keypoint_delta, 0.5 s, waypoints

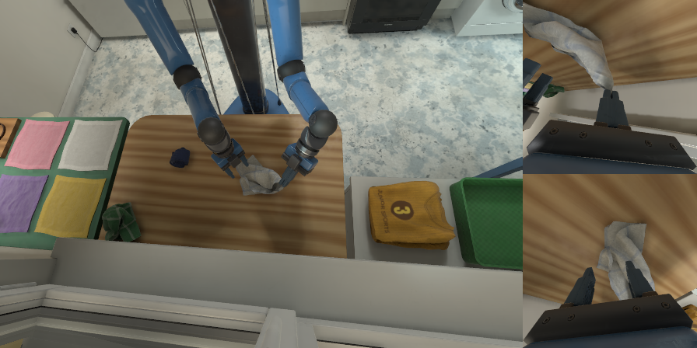R -180 787 290, 14 98 -16, 76 0 65, 56. L -12 736 219, -50 69 -52, 72 0 -70, 2. Base. Camera 1028, -11 94 32, 99 12 0

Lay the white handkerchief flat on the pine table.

R501515477508501508491501505 L500501500503499497497499504 B500500500
